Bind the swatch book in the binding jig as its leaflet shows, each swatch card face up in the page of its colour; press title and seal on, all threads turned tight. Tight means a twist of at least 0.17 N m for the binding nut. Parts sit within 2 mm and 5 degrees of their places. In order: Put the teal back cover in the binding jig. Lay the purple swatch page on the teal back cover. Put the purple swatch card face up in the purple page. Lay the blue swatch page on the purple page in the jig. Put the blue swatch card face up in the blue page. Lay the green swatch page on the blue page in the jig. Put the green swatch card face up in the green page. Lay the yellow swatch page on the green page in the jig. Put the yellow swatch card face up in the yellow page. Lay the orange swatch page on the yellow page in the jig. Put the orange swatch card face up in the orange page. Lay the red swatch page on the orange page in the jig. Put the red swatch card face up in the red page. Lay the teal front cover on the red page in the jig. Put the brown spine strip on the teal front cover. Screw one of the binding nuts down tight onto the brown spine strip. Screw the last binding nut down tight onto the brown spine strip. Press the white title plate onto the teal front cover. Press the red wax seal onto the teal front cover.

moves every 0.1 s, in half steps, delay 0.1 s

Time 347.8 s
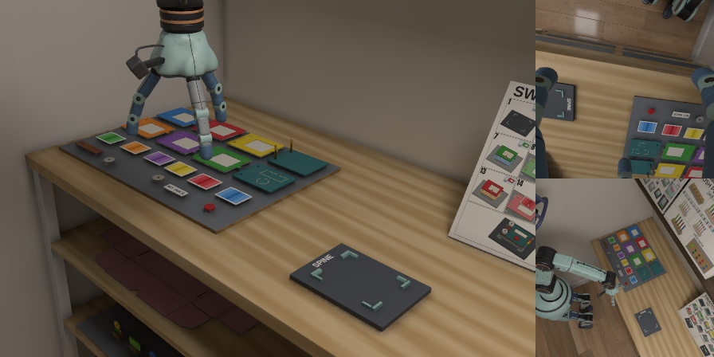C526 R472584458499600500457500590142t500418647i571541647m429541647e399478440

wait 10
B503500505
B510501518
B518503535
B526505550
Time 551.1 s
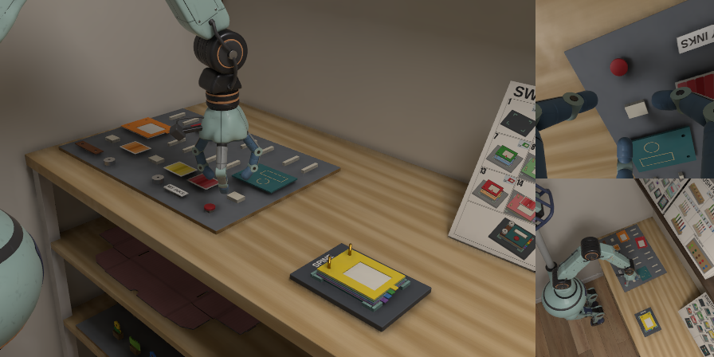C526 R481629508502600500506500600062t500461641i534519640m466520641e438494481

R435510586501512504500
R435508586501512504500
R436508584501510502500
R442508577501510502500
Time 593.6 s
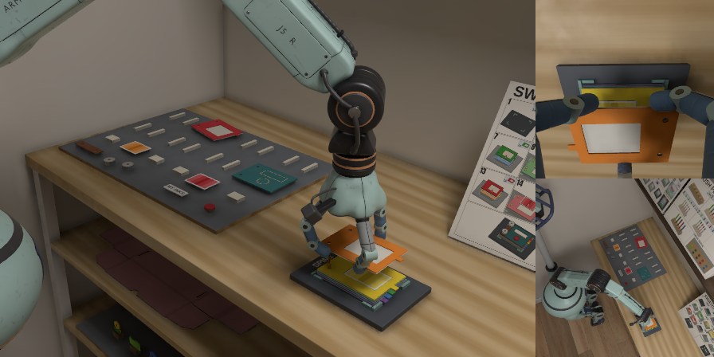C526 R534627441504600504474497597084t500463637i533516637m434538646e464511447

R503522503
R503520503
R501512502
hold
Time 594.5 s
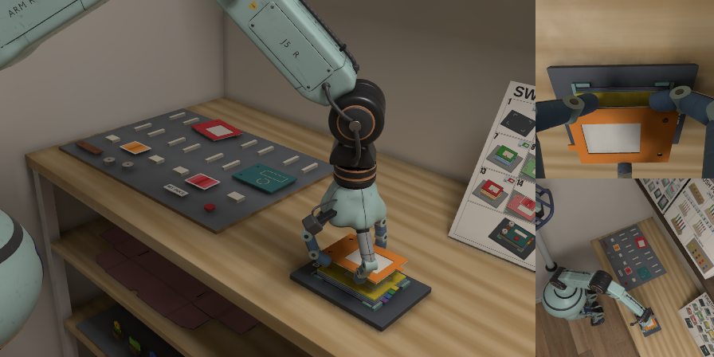C526 R535632441504600504475497597084t500463637i533516637m434538646e466514448

R500508500
R500508500
R500510500
R500512500
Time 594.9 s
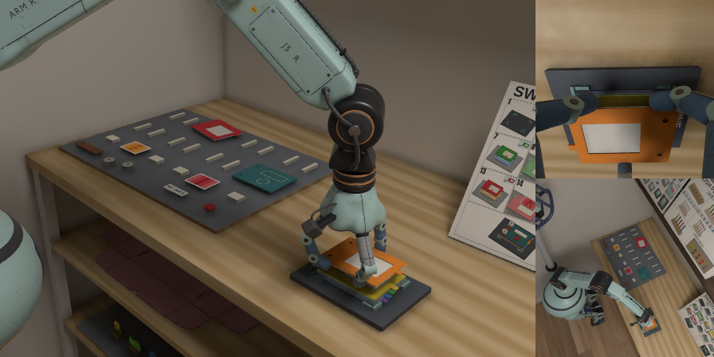C526 R534633441504600504475497597084t500463637i533516637m434538646e466514447

R500514500
R500516500
R500516500
R498512499
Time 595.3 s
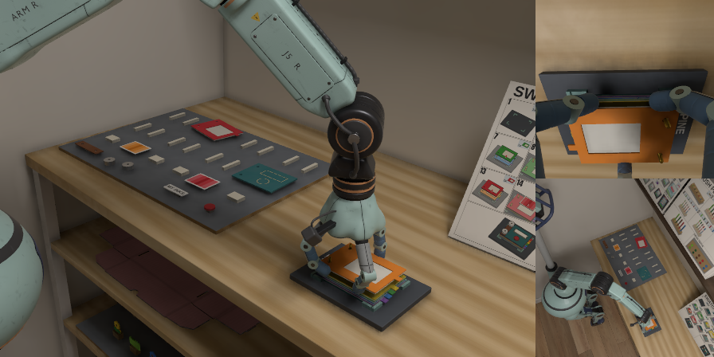C526 R535636441504600504475497597084t500463637i533516637m434538646e467516447

R499508498
R499504498498502499500
hold
R500500500
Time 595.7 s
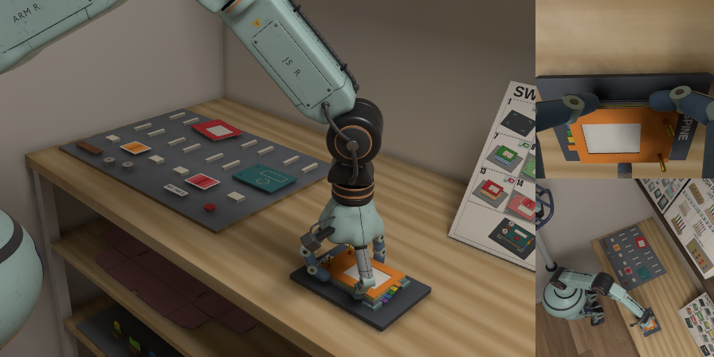C526 R534638441504600503476498597084t500463637i533516637m434538646e468517447

hold
Rm494504499
Rm492505498
Rm491505497
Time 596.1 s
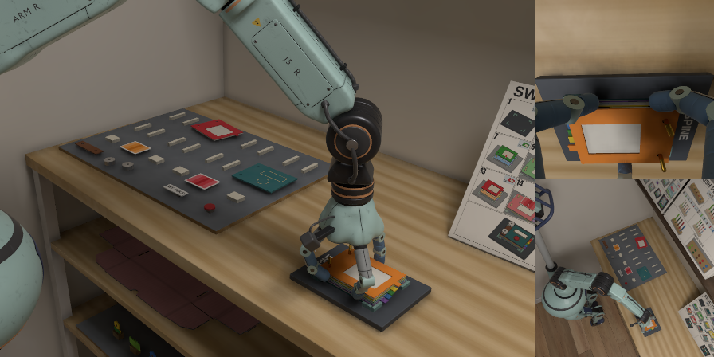C526 R534638441504600503476498597086t500464637i532517637m431540646e468517447

Rm490505496
Rm496502498
Rm500499500
Rm503498501
hold
Rm501500501
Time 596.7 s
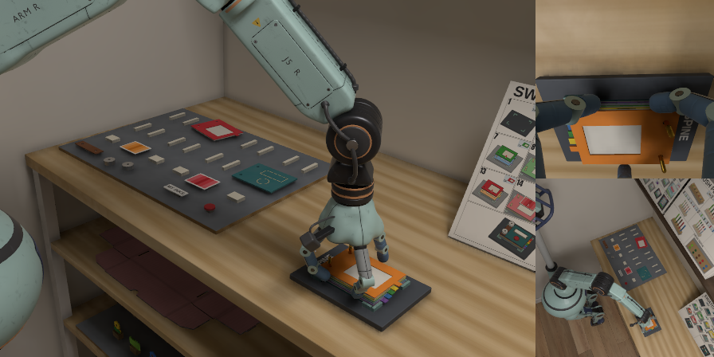C526 R534638441504600503476498597090t500465637i531517637m424544644e468517447

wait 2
R498498499
R497494497
R497488497
R498482499
R500482500
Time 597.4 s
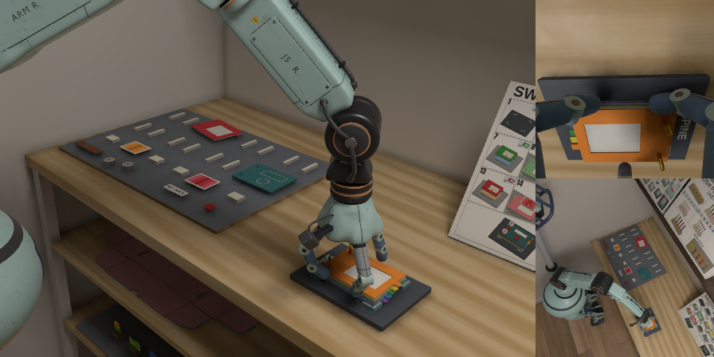C526 R534637440504600503476498597089t500465637i531518636m425544644e467516447

R500486500
Rm499500500
hold
hold
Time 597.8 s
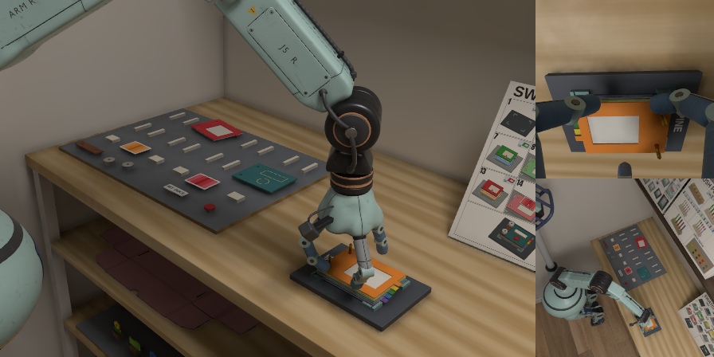C526 R534634440504600503476498597090t500465637i530518636m424544644e466514447

Rt500499507i504502504m505497502
Rm514492506
Rt500497506m518490507
Rt500493505i504502504m518490506
Ri504502503m518490504
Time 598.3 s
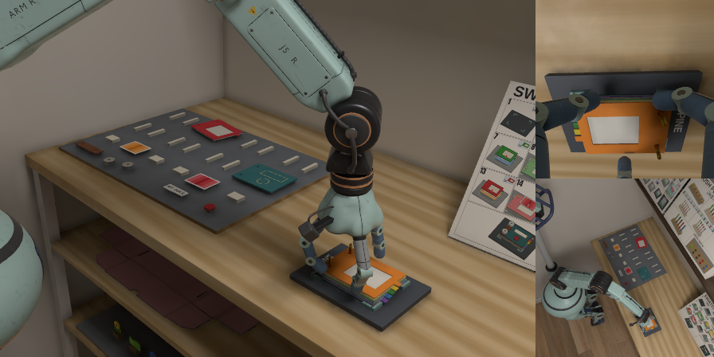C526 R534634440504600503476498597086t500463643i534520640m434538649e466514447

Ri505502503m518490503
Ri505503503m518490502
R501502498i505503503m518490501
R501504498499500502500i505503502m518490500
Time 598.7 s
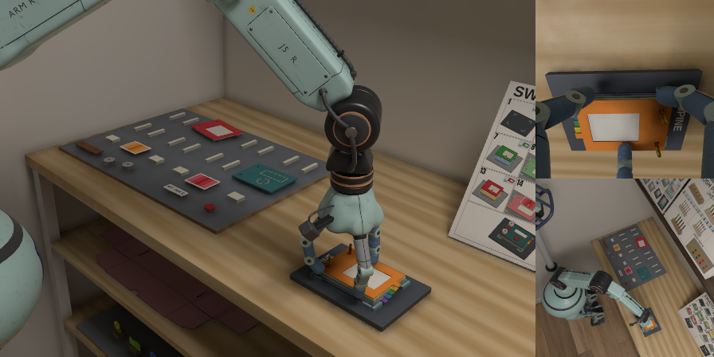C526 R534633441504600503476498597082t500457647i539522644m449529653e466514447

Ri504502502m518489500
Rm517489499
R496506499m517488498
Rm513490497
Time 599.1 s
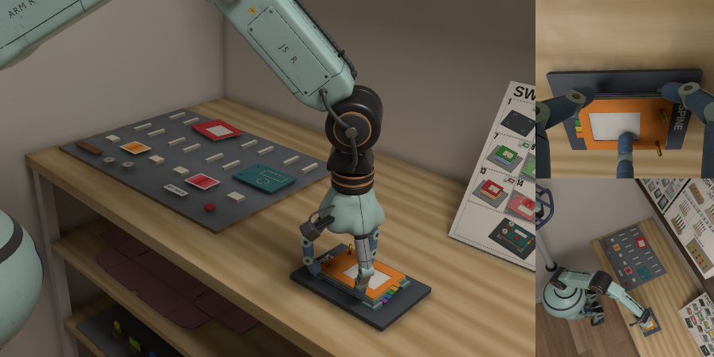C526 R534633440505600504476498597076t500457647i545526647m463522653e466514447

R498502499
R498486501m506496497
R496468505m501500498
R481464526m499502498
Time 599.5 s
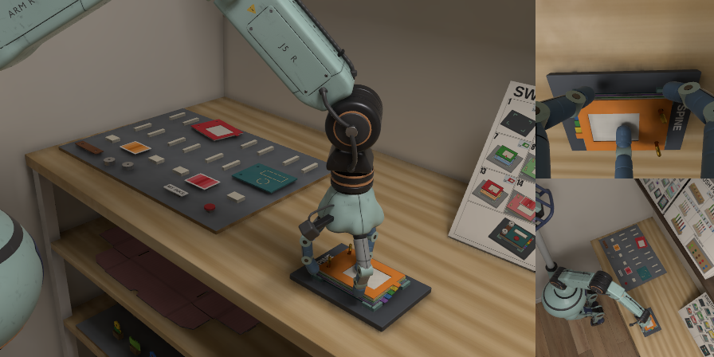C526 R534632440504600503476498597066t500457647i545526647m475513650e465513447

R464470550m500501498
R450482569500498500500m500501498
R438496583
R435500588
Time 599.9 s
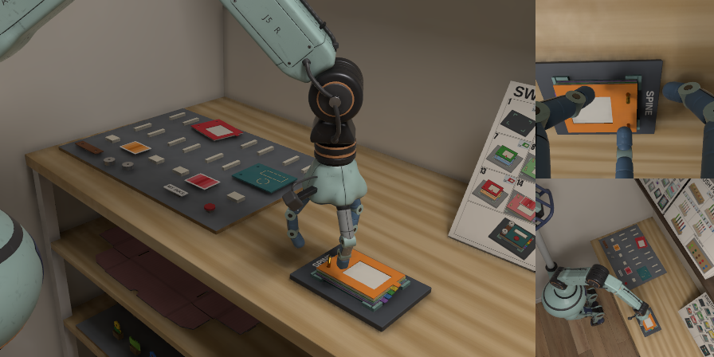C526 R526626450504600503475498597067t500457647i545526647m476514647e459505453

R435500588501498502500
R435500588
R435500588
R433500587500498500500
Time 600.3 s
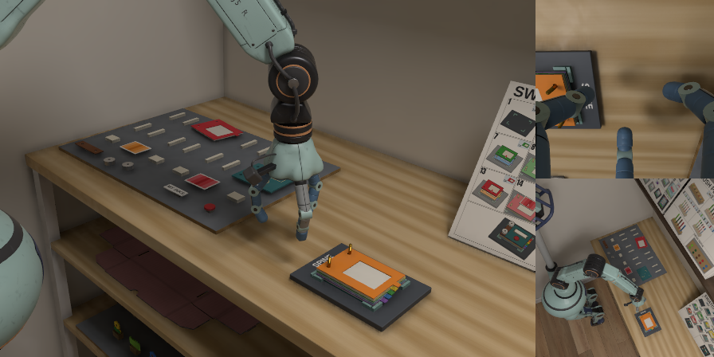C526 R512626469504600503474498597067t500457647i545526647m475514647e451499462

R433502587
R435502588
R437502588501498502500
R435502588
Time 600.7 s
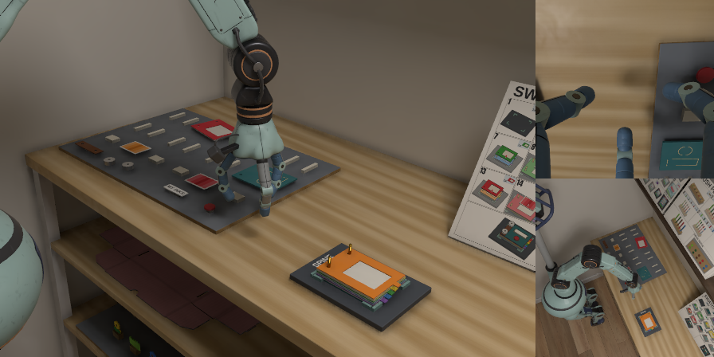C526 R497626488504600502474499596067t500457647i545526647m475514647e443495472

R433504587
R435504586502498501500
R435506588
R435506588
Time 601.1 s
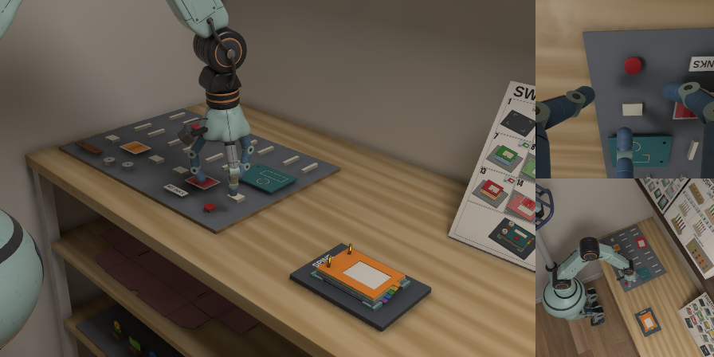C526 R482627507504600502472499596067t500457647i545526647m475514647e437493480

R432506589501498502500
R435506588
R435506588
R435504588500498500500
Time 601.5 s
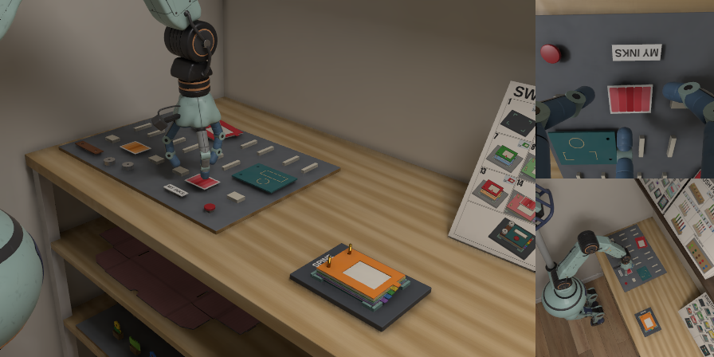C526 R467628526503600502472499596067t500457647i545526647m475514647e431494490

R433506587
R433506587501498502500
R435506588
R433506587
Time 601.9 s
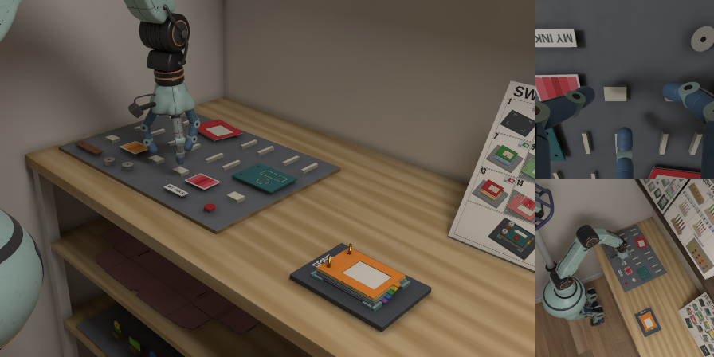C526 R453629546503600502470499596067t500457647i545526647m475514647e424497499

R435506586502498501500
R441506579
R448504571
R459502553
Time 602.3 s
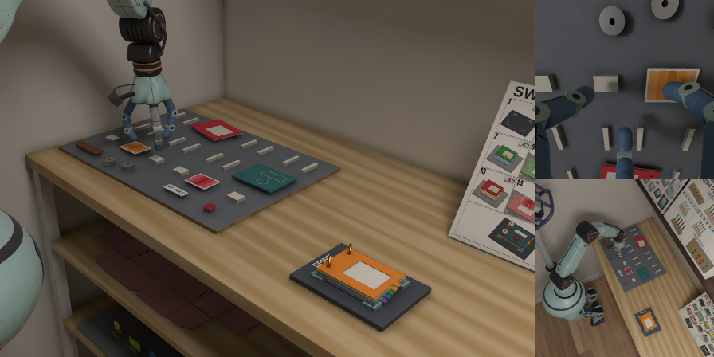C526 R438631564503600502470499595067t500457647i545526647m475514647e418503509

R469502537
R485502519
R496502505500498500500
R502500501
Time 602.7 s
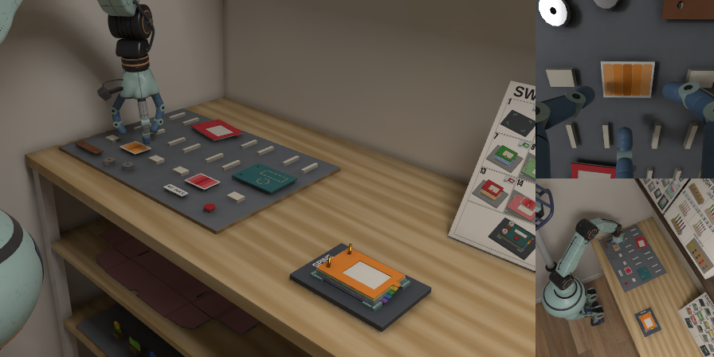C526 R431631573503600502470499595067t500457647i545526647m475514647e414506513

hold
hold
R499514498502500501500
R499528496
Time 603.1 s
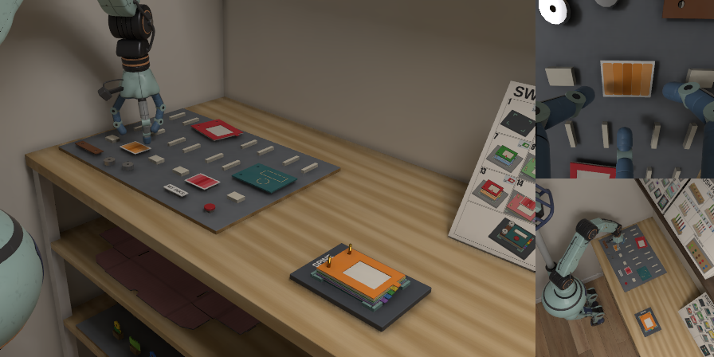C526 R432632573503600502469499595067t500457647i545526647m475514647e414506513

R499530498
R498526499
R500518500
R500510500
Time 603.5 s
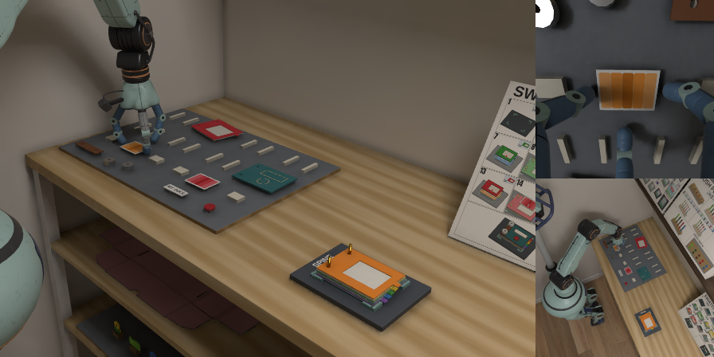C526 R431638572503600503469498595067t500457647i545526647m475514647e415509516

hold
Ri500501500
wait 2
Ri501502500
Ri502502500
Ri502502499
Ri503502499
hold
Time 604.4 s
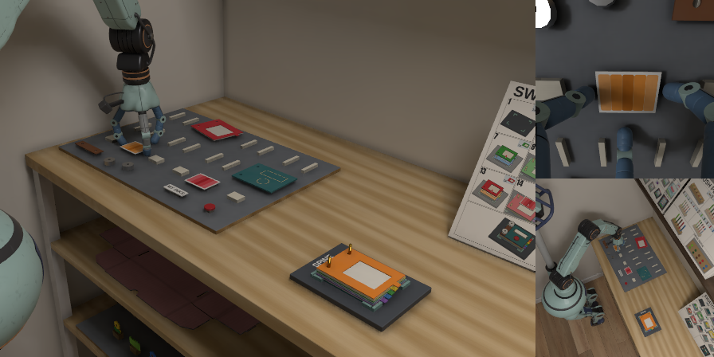C526 R431638572503600503469498595067t500457647i545526647m475514647e415509516

Rt500500499i501500500
Ri492495501
Ri488493501
Ri486492500
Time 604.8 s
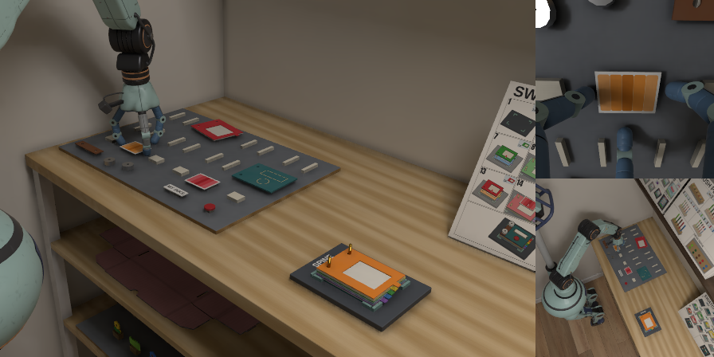C526 R431638572503600503469498595067t500457646i546526646m475514647e415509516

Ri486491499
Rt500500501i486491498
Ri487492498
Rt500503501i491493499
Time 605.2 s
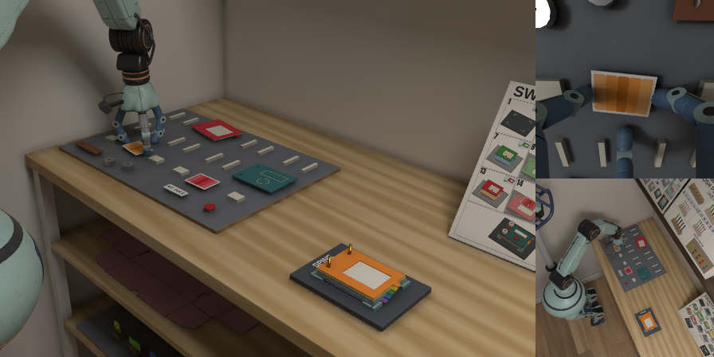C526 R431639572503600503469498595058t500455647i531519646m475514647e415509516

Rt500505501i502500501
Rt500505500i510504502
Rt500504499i516507501
Rt500502498i515507501
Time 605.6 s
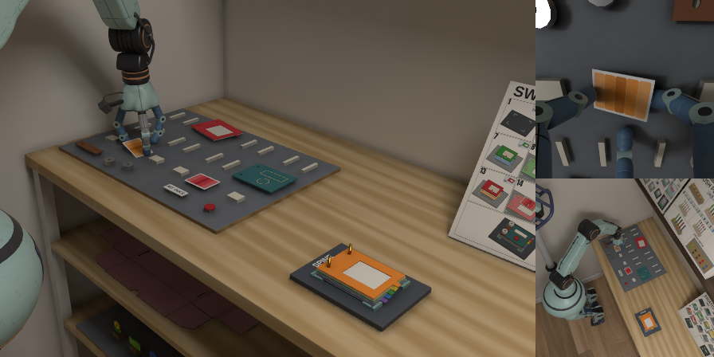C526 R431638572503600503469498595055t500459647i532518647m475514647e415509516

Rt500498499i511507500
Rt500497500i507506500
Rt500497501i501504500
Rt500491501i508506500
